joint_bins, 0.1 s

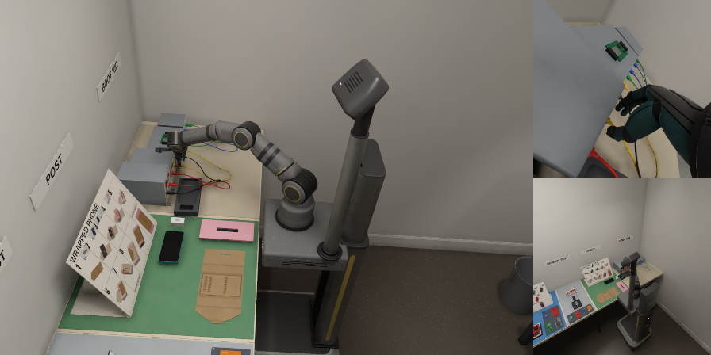R joints 32 55 14 64 -55 60 96, 542 -318 76, -1 1 -100, -6 -100 -1, 29, tips 13 19 104, 20 60 105, 6 60 105. Torso joints 589. Base. Camera 242 1213 1314, -4 -76 -65, -100 -1 8

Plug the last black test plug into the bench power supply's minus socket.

127 131 127 126 128 127 129 91 128 128 128 128 128 128 128 128 128 128 128 128 128
